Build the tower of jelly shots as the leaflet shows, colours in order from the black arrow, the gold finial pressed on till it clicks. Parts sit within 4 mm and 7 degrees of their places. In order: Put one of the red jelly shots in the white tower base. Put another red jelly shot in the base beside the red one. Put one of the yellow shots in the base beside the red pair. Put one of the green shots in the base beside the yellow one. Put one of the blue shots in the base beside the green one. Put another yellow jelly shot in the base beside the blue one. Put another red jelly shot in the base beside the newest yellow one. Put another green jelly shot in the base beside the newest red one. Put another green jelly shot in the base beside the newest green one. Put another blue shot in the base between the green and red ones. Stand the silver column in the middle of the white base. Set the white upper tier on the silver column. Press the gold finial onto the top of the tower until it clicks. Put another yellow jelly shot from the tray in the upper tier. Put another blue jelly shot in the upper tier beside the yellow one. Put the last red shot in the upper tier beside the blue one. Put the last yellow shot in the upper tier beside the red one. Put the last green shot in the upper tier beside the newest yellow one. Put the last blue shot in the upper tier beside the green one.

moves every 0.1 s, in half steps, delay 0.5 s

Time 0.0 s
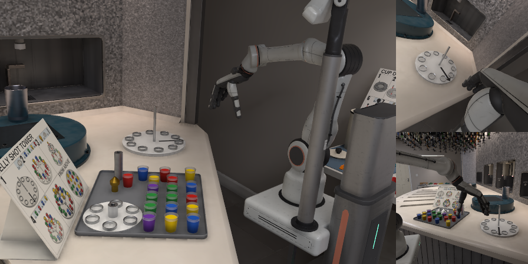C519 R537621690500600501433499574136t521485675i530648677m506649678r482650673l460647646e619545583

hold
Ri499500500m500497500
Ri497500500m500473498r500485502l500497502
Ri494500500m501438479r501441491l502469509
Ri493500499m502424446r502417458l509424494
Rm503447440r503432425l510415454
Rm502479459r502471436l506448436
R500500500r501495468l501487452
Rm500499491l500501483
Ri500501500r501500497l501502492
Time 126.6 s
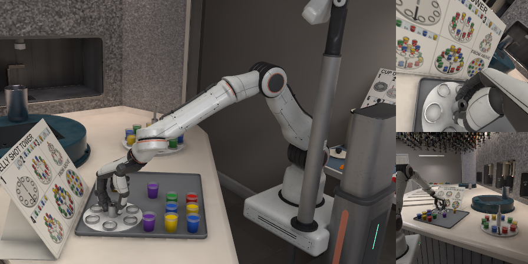C519 R444666544499600500416500554023t521543677i534587678m509587678r486557591l470555583e560562574

R507434559500498500500t503528490i498486495m500486494r500501496l500501497
R509438579500496500500r499501496l500501497
R510446589500496500500l500501497
R511450595r499502498
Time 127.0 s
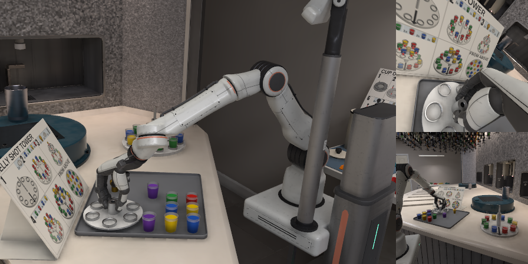C519 R444660545499600500416500554021t521544676i533587678m508587677r486557586l470556578e562560575

R510452596501498498500
R510454596501496498500r500502499l500501499
R510456596500496500500
R510456596t502527491r500502499
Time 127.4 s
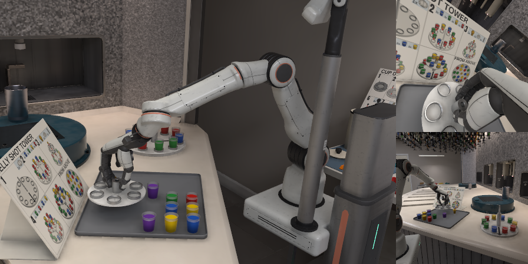C519 R445647561499600499415499552021t522545676i534587678m509587678r486558581l470558574e569553583

R511458597502498501500
R511462597503496499500
R512462600503496499500
R511462602500496500500
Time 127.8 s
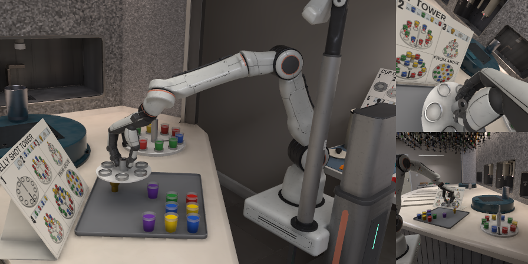C519 R447638582499600499413500550021t522545676i534587678m509587678r486560580l469559572e577549592

R510464599500496500500
R510466599502496501500
R512470600502496501500
R513472603502496501500
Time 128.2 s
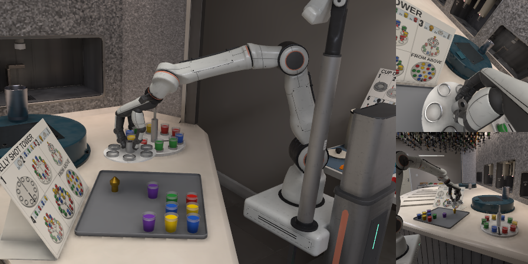C519 R449630604500600500412500547021t521545676i534586678m509587678r486561580l469559572e582547597

R513472603502496501500
R513474603502496501500
R513476603502496501500
R511480602
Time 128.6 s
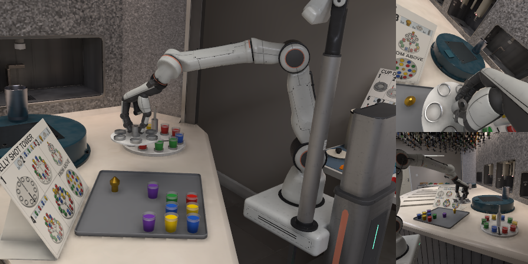C519 R451623626500600500410500544021t521545676i534586678m509587678r486561580l469559572e585546602

R511482602500498500500
R512482605500496500500
R513484606502496501500
R514486604502498501500
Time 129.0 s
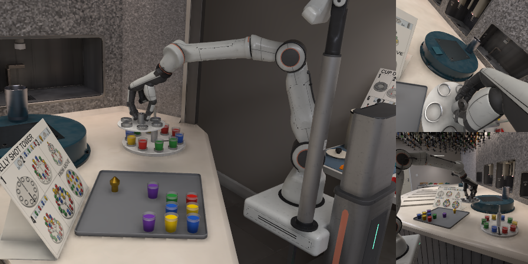C519 R453618649499600500409499540021t521545676i534586678m509587678r486561580l469559572e583547607

R514488601502498501500
R513488606502496501500
R513490603
R513494603502498501500
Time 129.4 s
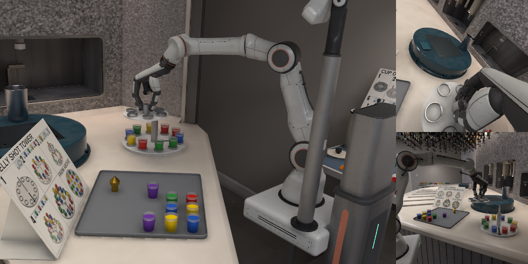C519 R454615672500600500407500538021t521545676i534586678m509587678r486561580l469559572e578550615

R511498595502498501500
R509504575
R509508553
R504508527502500501500
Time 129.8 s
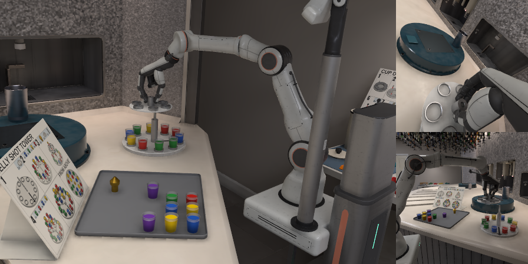C519 R457613695500600500406500535021t521545676i534586678m509587678r486561580l469559572e572556626

R503506507
hold
hold
hold
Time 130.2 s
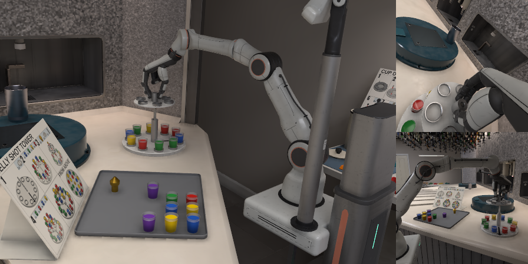C519 R458614712500600500406500534021t521545676i534586678m509587678r486561580l469559572e567563637

hold
hold
hold
R504498498499498502500
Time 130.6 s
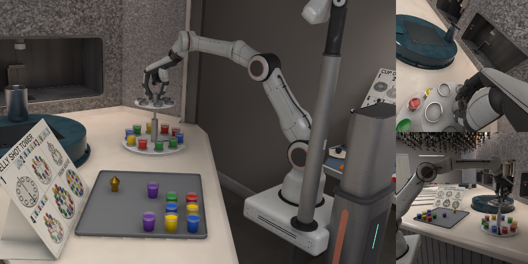C519 R458615713500600501406499534021t521545676i534586678m509587678r486561580l469559572e567563637

R503498495
hold
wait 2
R504504500
R504510500501500503500
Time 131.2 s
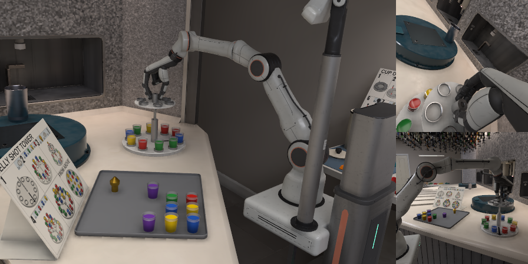C519 R458616713499600501406499533021t521545676i534586678m509587678r486561580l469559572e568563637

R504512500
R504508498
R503506499
R503508499
R503512499
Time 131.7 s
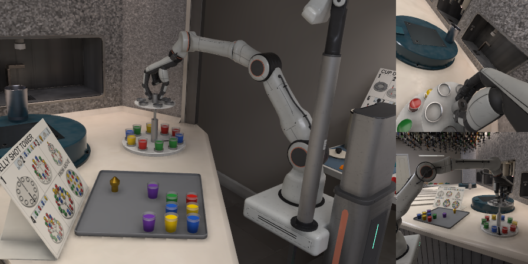C519 R458617713499600500406499533021t521545676i534586678m509587678r486561580l469559572e568562637

R503514499
R503522499
R503532499
R503538499
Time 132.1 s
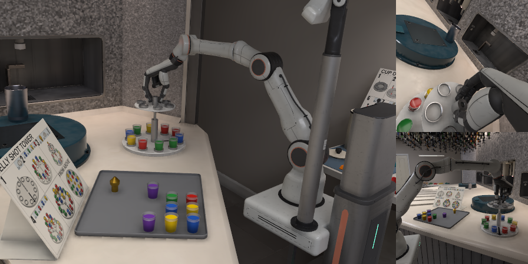C519 R458619713498600501406498533021t521545676i534586678m509587678r486561580l469559572e569562636

R503536499
R503530499
R503524499t501527491m499485493
R503516499
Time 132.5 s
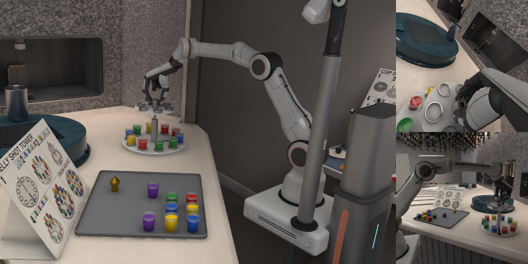C519 R458624713498600501406498533021t521545676i534586678m509587678r486561580l469559572e569562636

R503510499t501521494i498490497m499489495
R503504499t501507498i499497499m500496498
R503502499t501500500i500501500m500501500
Rt501499500i500501500m500501500
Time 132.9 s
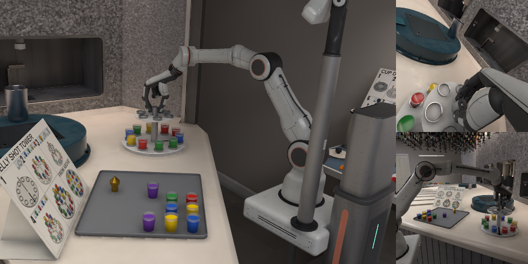C519 R458633713498600501406498533021t521545676i534586678m509587678r486561580l469559572e568562636

Rt500499500i500502500m500502500
Rt500498500i500502500m500502500
R503498499i500502500m500502500
R503492499499500497500t500492500i500508500m500509500r500497504l501498504
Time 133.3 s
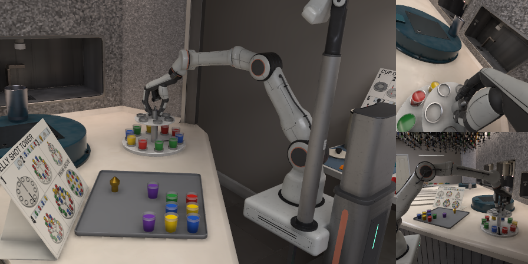C519 R458635713498600501406498533023t521543676i534587678m509588678r486561580l469559572e568562637

R501484498i500509500r500496505l500498504
R499468497r500498508l501497508
R500452493500498500500r500499505l500499505
R493446474500496500500r500500503l501500504
R483456452500494500500r500500503l501500502
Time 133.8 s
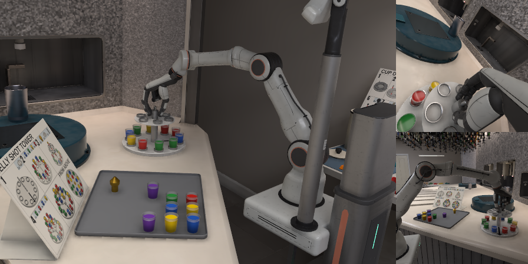C519 R459635713498600501406498533029t521541676i534590678m509591678r486561580l469559572e568563637

R472478428500492500500r500500503l501500502
R467500410498490499500r500500503l500500503
R465514402498488499500r500500503
R467518403500486500500l500499502
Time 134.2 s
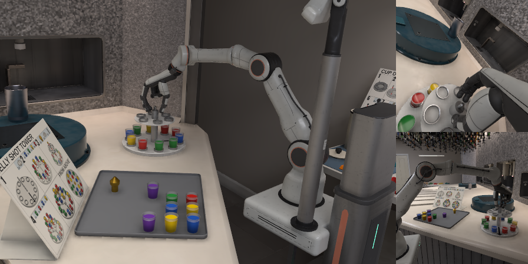C519 R458627712499600500405499533043t521534676i534599678m509599678r486558588l469556580e568562636

R468520401500486500500r500500502l501499501
R471520401500486500500
R474522400499486502500
R476522399499486502500
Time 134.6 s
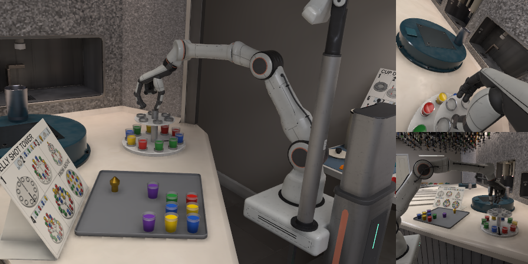C519 R451624695499600500403499526044t521534676i534599678m509599678r486557592l469556583e568559628

R479524399499484502500
R482522398497484501500
R485522398497484501500
R487522397499486502500
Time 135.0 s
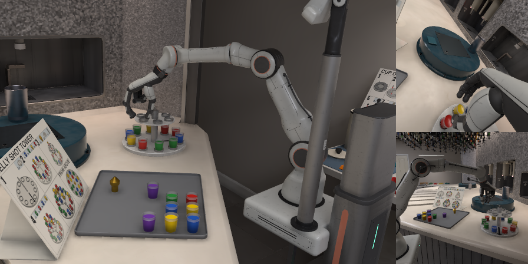C519 R444630673500600501401500516044t521534676i534599678m509599678r486557594l470555585e567556621

R490522396500486500500
R493522396498486499500
R496522395497486501500
R499520397499488502500
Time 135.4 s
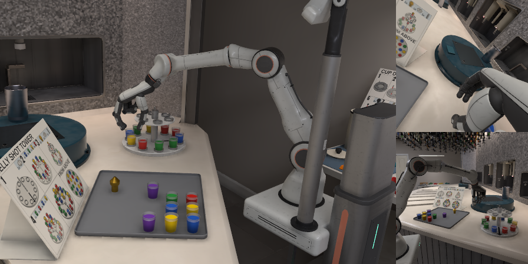C519 R439635650500600501400500504044t521534676i534599678m509599678r486557594l470555585e567555615

R502520397499488502500
R502524397497488501500
R502524400497490501500
R505524406499490502500
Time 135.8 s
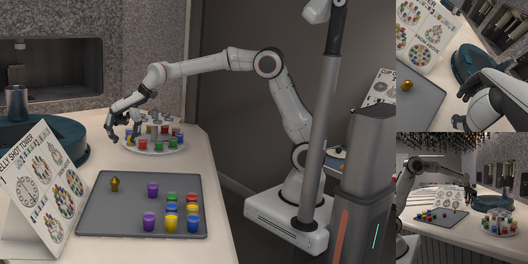C519 R436641627500600501400500493044t521534676i534599678m509599678r486557594l470555585e567554609

R505522422499492502500
R504522446
R504516472498498499500
R504510490
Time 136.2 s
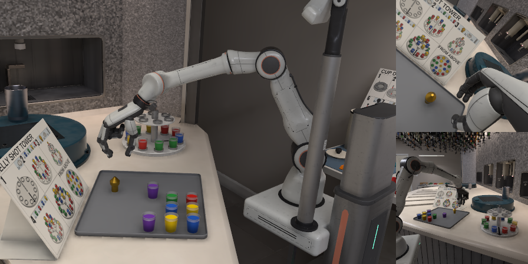C519 R436646604500600500401500484044t521534676i534599678m509599678r486557594l470555585e566554603

hold
hold
R502498501
hold
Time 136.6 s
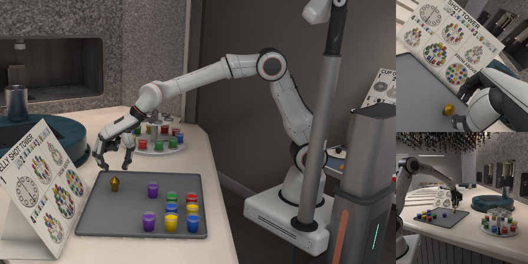C519 R436652589499600500402500480044t521534676i534599678m509599678r486557594l470555585e565554599

hold
hold
hold
R503496502
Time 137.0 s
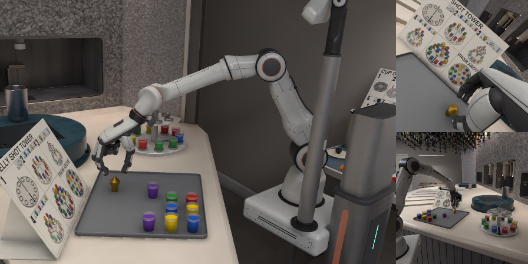C519 R436653588500600500402500479044t521534676i534599678m509599678r486557594l470555585e565554599

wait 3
R503510499
R503522499
R502530501
R502532501
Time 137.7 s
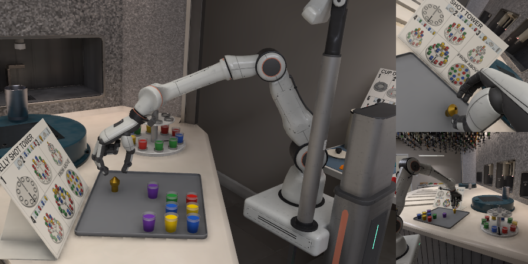C519 R436653589500600500402500479044t521534676i534599678m509599678r486557594l470555585e565554599

R502532501
R503526499t500502500i500498500m500498500
R503518499t500504500i500496500m500496500
R503510499t500504500i500496500m500496500
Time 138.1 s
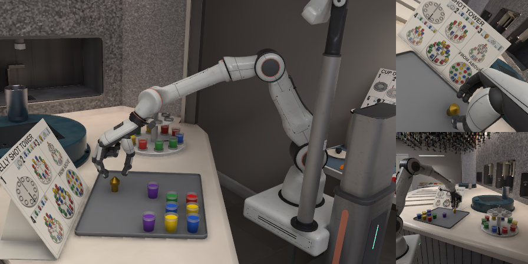C519 R436657589500600500402500479044t521534676i534599678m509599678r486557594l470555585e564555599

R502504501t500504500i500496500m500496500
R503500502t500504500i500496500m500496500
R504500500i500496500m500496500
Rt500504500i500496500m500495500
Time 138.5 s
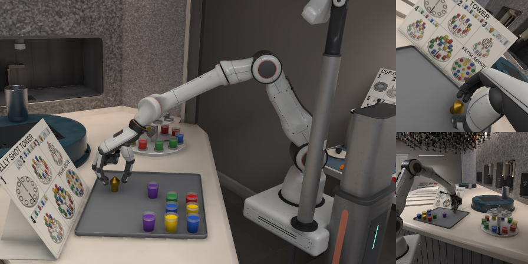C519 R436663589500600500402500479040t521535676i534597678m509597678r486557594l470555585e562556599

Rt500504499i499498499m500498499
Rt502516496i499494498m500494497r500500497l500501497
Rt503527491i498489496m499489495r500500496l501500496
Rt503529491i498486496m499487495r500500496l501501496
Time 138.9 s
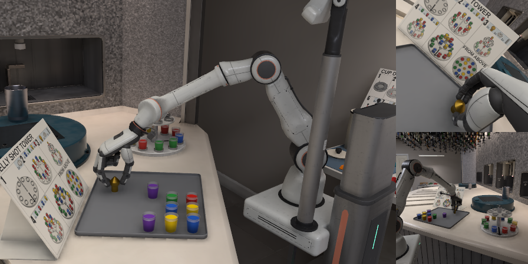C519 R436664589500600500402500479031t521540676i534592678m509592678r486557594l470555585e561556599

Ri498485496m499486495r500500496l501501496
R502494501r500500496
R502486501t502528491r500501496l500501497
R502468504r500501496l500501497
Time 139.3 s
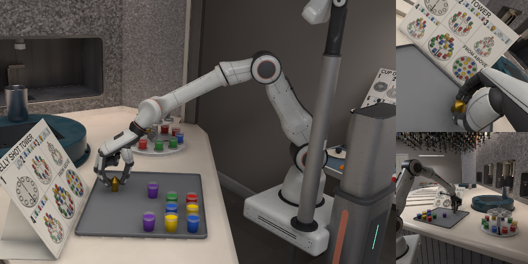C519 R436664589500600500402500479027t522542676i534591678m509591677r486557591l470556582e561556599

R504452509
R509442534499506502500r499501496l500501497
R513442561500510500500
R517446585500512500500r499501497l500501497
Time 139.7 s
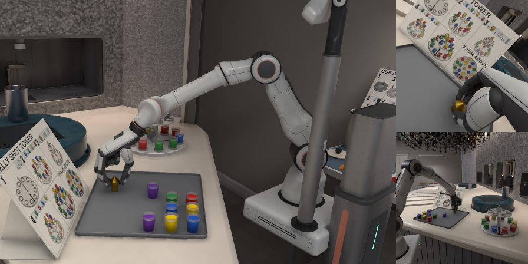C519 R436663589500600500402500479026t522543676i534591678m508590677r486558586l470557578e562556599

R518454595500514500500
R519460600501514498500r500502498
R519462600501516498500
R519462600501516498500
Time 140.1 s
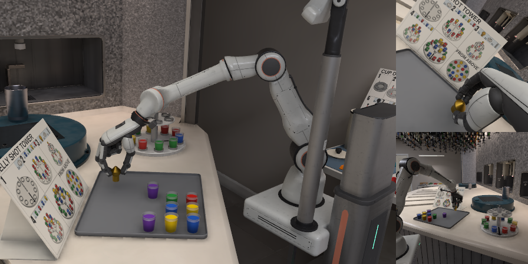C519 R437652596499600500401499483026t521543676i534591678m508590677r486559582l469559574e567553601

R521464601501518498500
R523464602501518498500
R521464601502518501500
R519462600502520501500
